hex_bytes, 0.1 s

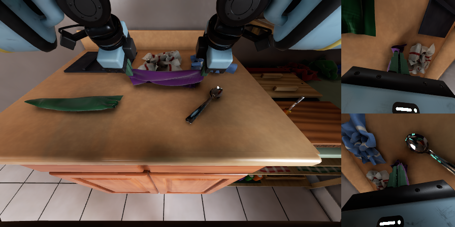R 110 185 346, 1 88 48, -2 48 -88, 2. L -136 187 351, -1 88 48, 4 -48 88, 3. Base. Head 0 49. Camera 1158, 0 75 66, 100 0 0

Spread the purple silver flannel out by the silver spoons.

8038768128437FE802F578017908137BD8037FFF4C800800800800800
